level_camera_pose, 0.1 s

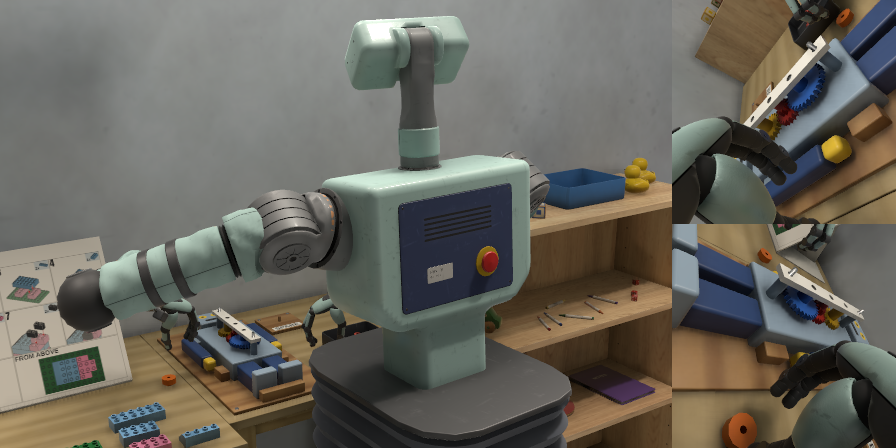R -33 698 1636, 0 100 0, -97 0 25, 38, tips 12 14 104, 20 65 106, 6 65 105. L -320 667 1580, -8 98 16, -64 7 -76, 38, tips 12 -14 104, 20 -64 105, 5 -65 105. Base. Camera 754, 0 27 96, 100 2 0
R492674659500600500403500525038t500500500i500500500m500500500 L420667645492598516436507424038t500500500i500500500m500500500 B500500500

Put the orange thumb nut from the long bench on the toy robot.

L416672642497600505442503419037i500500501
